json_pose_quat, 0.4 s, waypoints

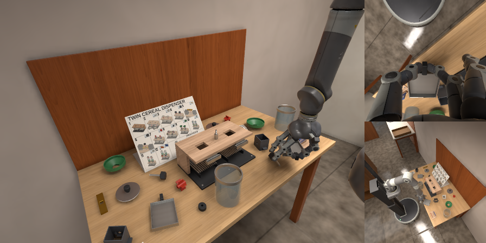R 399 -207 122, 1 0 -100, 69 73 0, 7, tips 0 -17 175, 30 97 176, 0 13 177, -30 95 176. Base. Camera 99 524 678, 76 -44 -48, -53 -84 -8
{"arm": {"position": [0.399, -0.207, 0.122], "rotation": [0.002, 0.369, 0.929, 0.002], "gripper": 0.007, "thumb": [0.000, -0.017, 0.175], "index": [0.030, 0.097, 0.176], "middle": [0.000, 0.013, 0.177], "ring": [-0.030, 0.095, 0.176]}, "base": [0.000, 0.000, 0.000]}

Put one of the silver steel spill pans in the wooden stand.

{"arm": {"position": [0.406, -0.124, 0.124], "rotation": [0.002, 0.128, 0.992, -0.001], "gripper": 0.000, "thumb": [0.000, 0.007, 0.162], "middle": [0.000, -0.025, 0.154]}, "base": [0.000, 0.000, -0.001]}
